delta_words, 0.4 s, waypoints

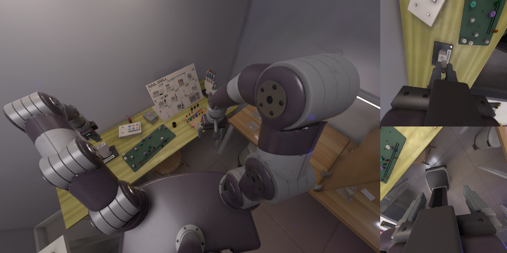R 97 558 322, 0 100 0, 99 0 14, 94. L -523 690 365, 0 100 0, 63 0 -78, 15. Base. Camera 1673, 0 84 54, 100 0 0

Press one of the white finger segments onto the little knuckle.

R right 0 tipaway 0 L left 5 down 7 near 1 tipaway 0 close 15 B500500499
